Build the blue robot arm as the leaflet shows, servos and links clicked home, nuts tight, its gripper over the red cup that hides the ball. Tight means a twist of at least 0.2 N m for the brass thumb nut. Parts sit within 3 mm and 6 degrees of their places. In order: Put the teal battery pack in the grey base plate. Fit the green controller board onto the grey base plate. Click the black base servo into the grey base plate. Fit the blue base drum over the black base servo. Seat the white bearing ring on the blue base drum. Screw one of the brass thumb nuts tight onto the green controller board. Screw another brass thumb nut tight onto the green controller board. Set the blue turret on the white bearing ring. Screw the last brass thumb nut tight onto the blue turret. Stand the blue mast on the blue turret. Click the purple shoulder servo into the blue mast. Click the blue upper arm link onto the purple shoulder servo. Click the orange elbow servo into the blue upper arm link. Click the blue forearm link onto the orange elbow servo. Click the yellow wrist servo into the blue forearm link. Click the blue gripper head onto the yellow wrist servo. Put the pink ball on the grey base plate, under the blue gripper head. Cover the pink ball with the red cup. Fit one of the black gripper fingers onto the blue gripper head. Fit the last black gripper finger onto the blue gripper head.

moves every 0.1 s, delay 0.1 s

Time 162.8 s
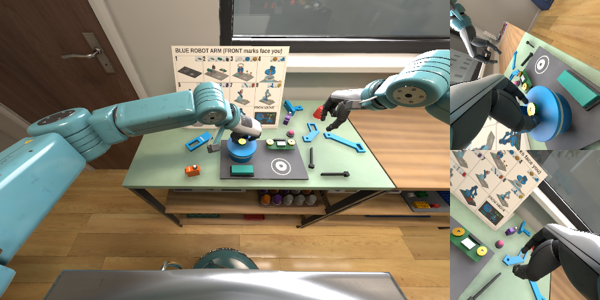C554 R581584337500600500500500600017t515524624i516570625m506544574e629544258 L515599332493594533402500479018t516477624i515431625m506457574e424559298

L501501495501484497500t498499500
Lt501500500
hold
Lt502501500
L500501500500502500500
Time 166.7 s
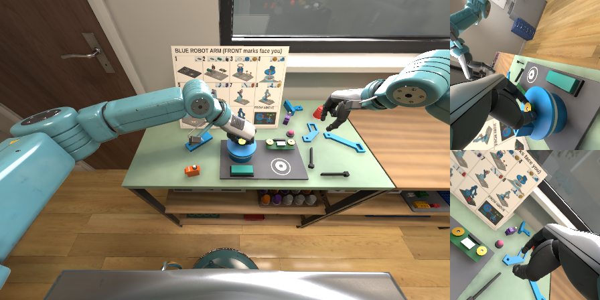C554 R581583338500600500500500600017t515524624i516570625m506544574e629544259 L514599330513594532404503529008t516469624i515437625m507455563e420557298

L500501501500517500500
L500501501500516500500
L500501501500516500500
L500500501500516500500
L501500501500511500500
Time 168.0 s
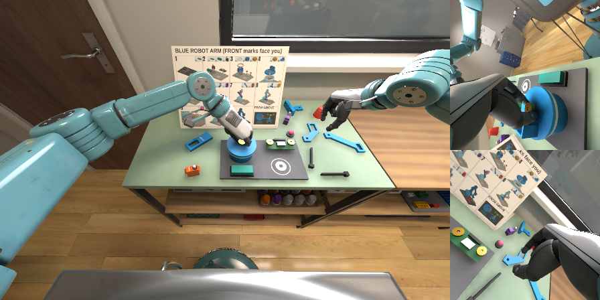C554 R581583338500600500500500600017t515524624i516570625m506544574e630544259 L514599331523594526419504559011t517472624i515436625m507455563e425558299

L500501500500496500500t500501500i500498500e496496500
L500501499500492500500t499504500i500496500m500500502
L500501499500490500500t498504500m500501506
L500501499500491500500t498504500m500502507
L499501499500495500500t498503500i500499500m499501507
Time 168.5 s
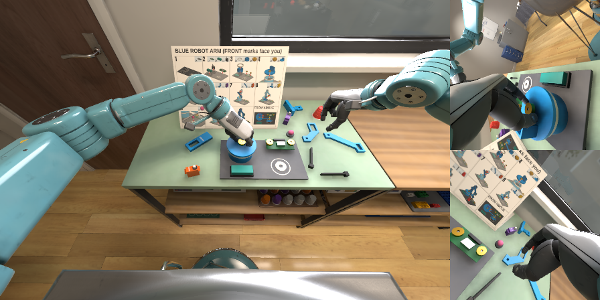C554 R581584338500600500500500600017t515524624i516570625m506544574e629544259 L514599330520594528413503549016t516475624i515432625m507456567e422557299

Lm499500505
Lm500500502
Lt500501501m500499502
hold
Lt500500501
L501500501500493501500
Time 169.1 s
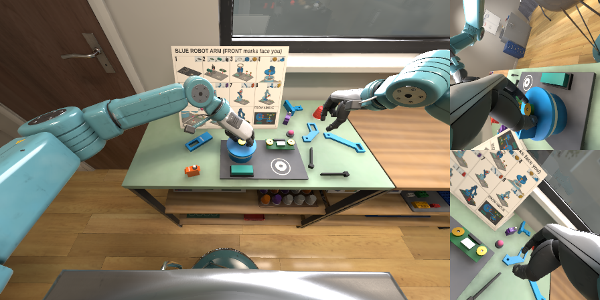C554 R581583338500600500500500600017t515524624i516570625m506544574e629544259 L514599330519594529412503547018t514477625i515431626m506456574e422557299

L502499503500480502500
L502498504500470502500t501500500
L503497504501467501500
L498498504501474501500
L489498504500487500500
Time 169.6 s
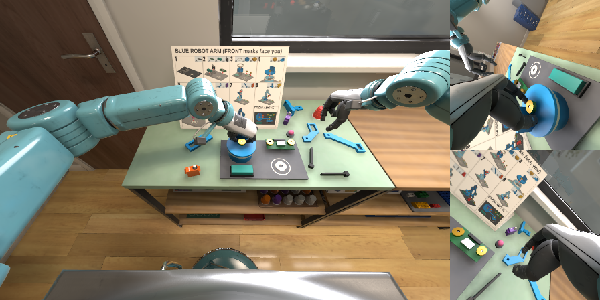C554 R581584338500600500500500600017t515524624i516570625m506544574e629544259 L514598332501594534400500503018t515476625i515431626m506456574e421553299

L487500494t500499500
L493500476
L507501471
L522501483i501510499
L526500506i500503500
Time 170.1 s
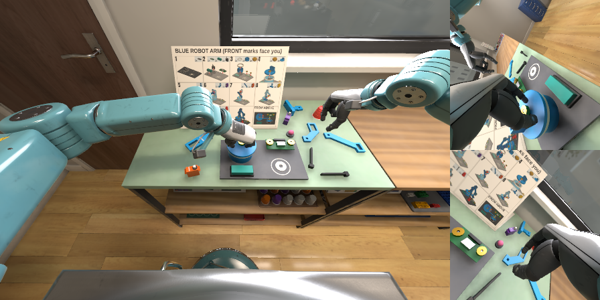C554 R581583338500600500500500600017t515524624i516570625m506544574e630544259 L515598325501594534400501500017t515476625i515431626m506456574e420554299

L514500527
L494500529i500499500
L475501520t492497499e481495496
L475502499t491494499
L486500474
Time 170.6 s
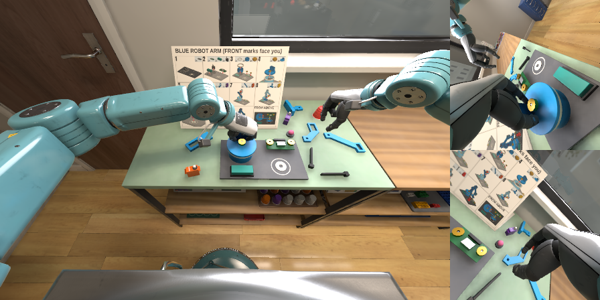C554 R581584338500600500500500600017t515524624i516570625m506544574e629544258 L511598332500594534400500500019t515476625i515428626m506456574e418553298

L505500468t500499500
L523500482t501500500i501509499
L527500506
L514500527i500501500
L493499529
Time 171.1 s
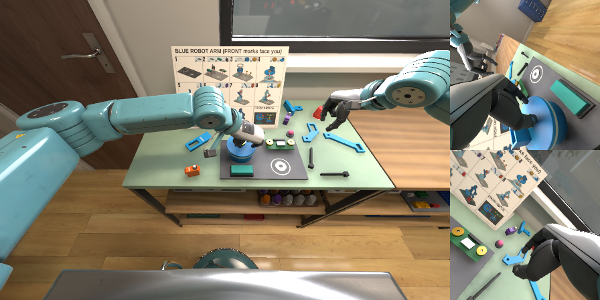C554 R581584338500600500500500600017t515524624i516570625m506544574e629544259 L519598329500594533400500500019t523478625i515431625m506456574e425554300

L474501520
L473503501t491497500
L486501475t495498500
L506499469t498499500
L523500480t499500500i502510499e519499506
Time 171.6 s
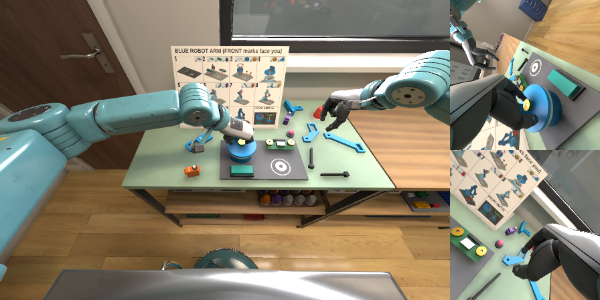C554 R581584338500600500500500600017t515524624i516570625m506544574e629544259 L512598326500594534400500500018t515475625i515428626m506456574e417555298

L526501505i500504499
L514501527i500501500
L498499527500494500500
L488500515501483500500t493495499i500499500
L489502503501475499500t491494499
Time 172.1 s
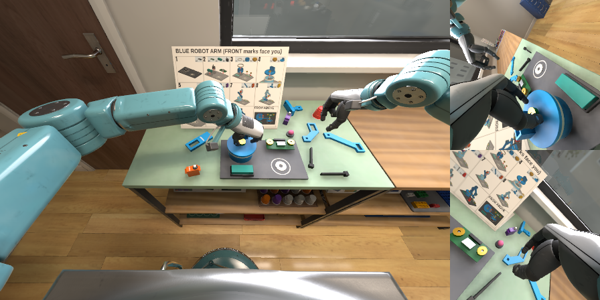C554 R581583338500600500500500600017t515524624i516570625m506544574e630544259 L516598332496594534401500489020t519479625i515431626m506456574e424553300

L495503493501473497500t494495499
L500501493502479497500t498499500
L501501497501490498500
Lt501501500
hold
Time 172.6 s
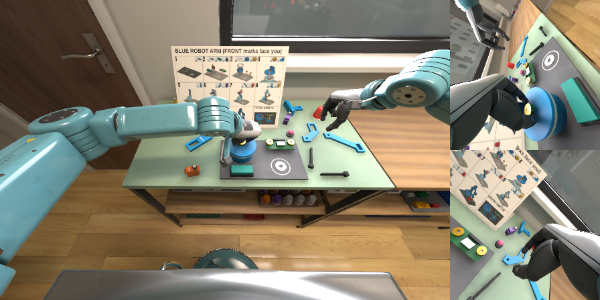C554 R581584338500600500500500600017t515524624i516570625m506544574e629544258 L515599330490594533408504461017t514475624i515431625m506456574e425557299

hold
L500500500
Lt501498500i500502500
Lt501496500i500505500
hold
Lt500496500i500505500
Lt500501500i500501500
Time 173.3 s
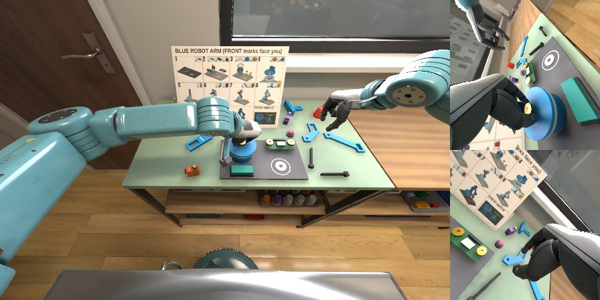C554 R581584338500600500500500600017t515524624i516570625m506544574e629544259 L515599330490594533408503461013t515473624i516435626m506456574e425557299

Lt501488497i502513496m500500499
Lt503474491i504525490m500500497
Lt503473490i504526489
Lt501481494i502517494m500500497
Lt501486496i502513496m500500497
Lt501484495i502515495m500500497
L500500501500499500500t501485495i502514495m500500497
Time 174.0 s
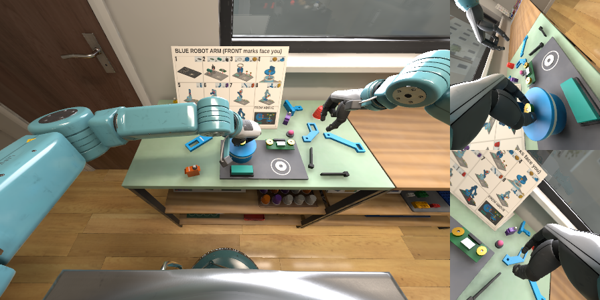C554 R581584338500600500500500600017t515524624i516570625m506544574e629544259 L515599330490594533408503461009t516471624i516437625m506456569e425557299

Lt501486496m500500497
Lt501482494i502517494m500500497
L499500500500501500500t502476492i503522492m500500497
L499500500500507500500t502473490i504525490m500500497
L498500501500513500500t503470488i505528487m500499498
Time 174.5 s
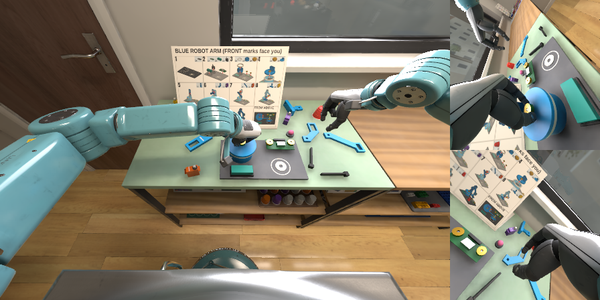C554 R581584338500600500500500600017t515524624i516570625m506544574e629544259 L515599330491594533407503464009t516470624i515437625m506456564e424557299

L498500501500517500500t503467486i506531485
L499500501500517500500t502468486e491491500
L499500502500517500500
L499501502500517500500
L499501502501518500500
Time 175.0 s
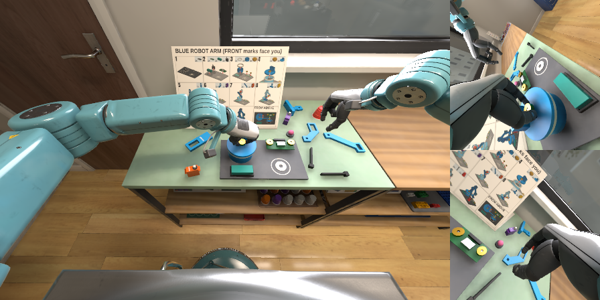C554 R581584338500600500500500600017t515524624i516570625m506544574e630544259 L514599330500594534400503493007t520468623i515438625m506455563e420553299

L499501502501518499500t497471487
L499501503500518499500
L499501503500517500500
L500501503500517500500t493473488i506532484
L500501503500518499500
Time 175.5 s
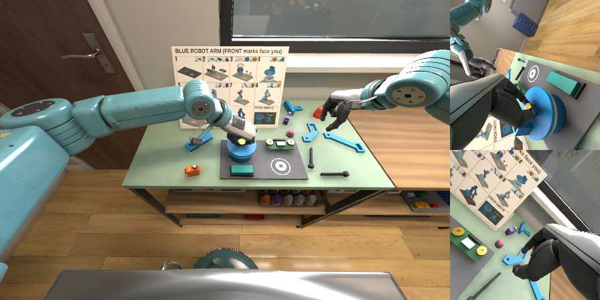C554 R581584338500600500500500600017t515524624i516570625m506544574e629544259 L514599330510594532403502524005t524466622i515437625m506455563e420552299

L500501503500518499500t490473489
L500501503501518499500
L500501503501518499500
L501501503501517499500t488474489i506533483
L501501503500511499500
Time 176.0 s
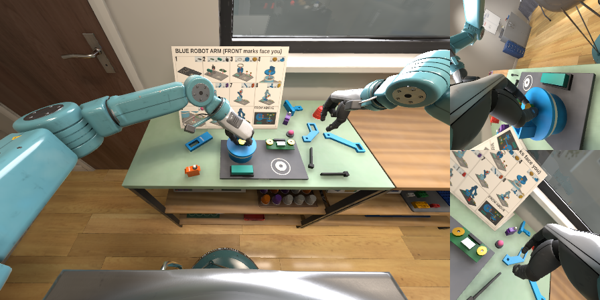C554 R581583338500600500500500600017t515524624i516570625m506544574e630544259 L514599330520594527414503552005t524466622i516437625m506455563e423555300

hold
L503500508502501499500t497476488i504525487
hold
Lt498481492i503520491
L503500508501500499500t498494498i501507498
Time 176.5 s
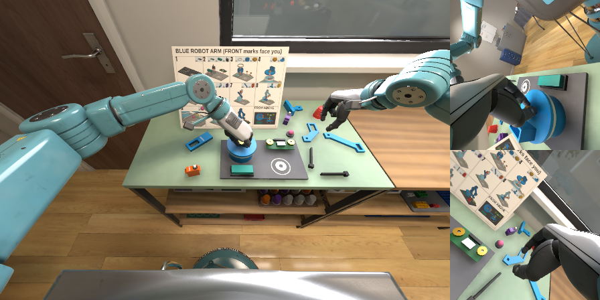C554 R581583338500600500500500600017t515524624i516570625m506544574e630544259 L514599329521594526417503556000t523463622i516442623m506455563e424556300

Lt499501500i501500500
Lt498502500i501499500
Lt497502500i500500499
Lt496503501i500500499
Lt495505501i500499500
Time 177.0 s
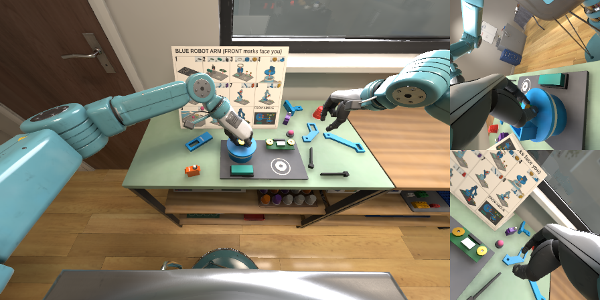C554 R581583338500600500500500600017t515524624i516570625m506544574e630544259 L514599330521594526417503556004t526465621i517437624m506455563e424555300

Lt494506501
Lt493506502
Lt492506502
Lt492506502i501500499
Lt491507502
L501501504501499500500t490507502
L501501503501497499500t489507502i500501500e498496501
L501501503501495499500t489507502
L501501502500494499500t488507502
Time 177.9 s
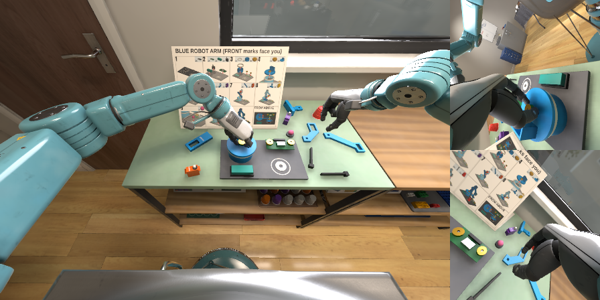C554 R581583338500600500500500600017t515524624i516570625m506544574e630544259 L514599330521594527415503553006t525467622i518437623m506455563e423554300

L501501502500494500500
L501501502500496500500
Lt498500500i499501500
Lt502498499
Lt507495499
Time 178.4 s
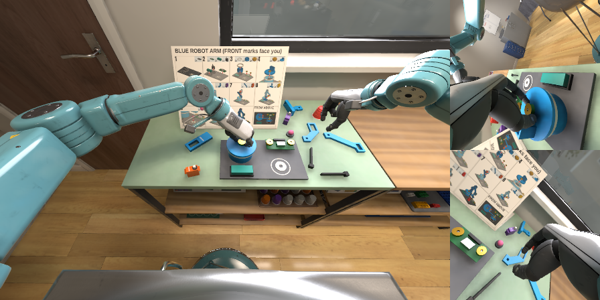C554 R581583338500600500500500600017t515524624i516570625m506544574e629544259 L514599330519594528412503547013t514474623i517436624m506455563e422554300

L501500500500497500500t508495499i500503500
L501500500500485500500t507495499
L501500499500471501500
L502501497500465500500t504495499i500504499
L503500498500466499500t504495498
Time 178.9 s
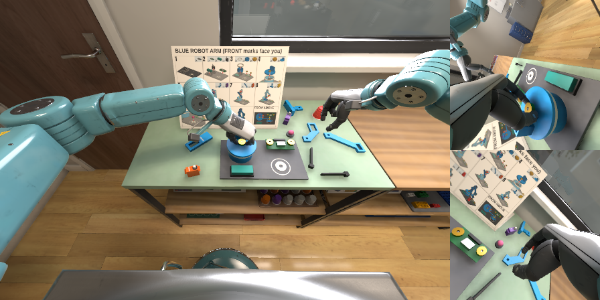C554 R581583338500600500500500600017t515524624i516570625m506544574e629544259 L514599330507594533401502514010t522470623i517436625m506455563e419550300

L502500499500478499500t503495498
L501500501500491499500i501504499
Li501503498
hold
Lt499502500i500499499m500501502
Lt495508502i499493501m500501506
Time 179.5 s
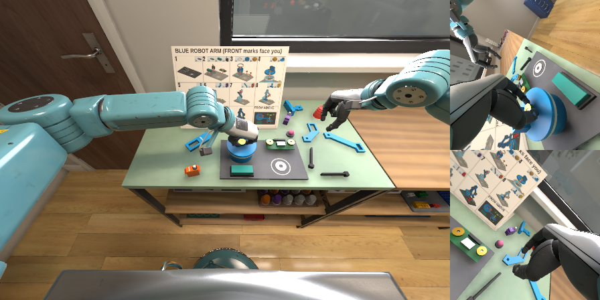C554 R581583338500600500500500600017t515524624i516570625m506544574e629544259 L515599330501594534400504495007t524468622i518437623m506455563e420550300

Lt492511503i497490502
L500500500t491511503i497490502m500500506
Lt493509502i499496501m500500505
Lt497503500i500499500m500500504
Lt500499499m500500503
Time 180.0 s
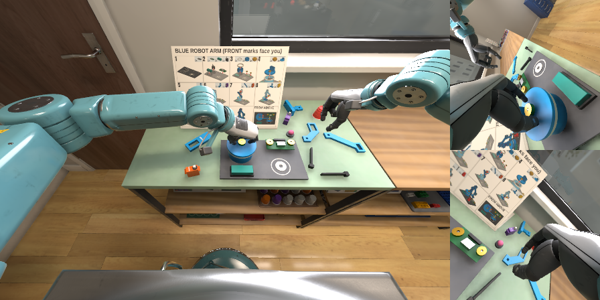C554 R581583338500600500500500600017t515524624i516570625m506544574e629544258 L515599330502594534400504495026t514482625i515426625m506456572e420550299

hold
Lt501499500
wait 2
L499500500
L499500501500499500500
L499500501
hold
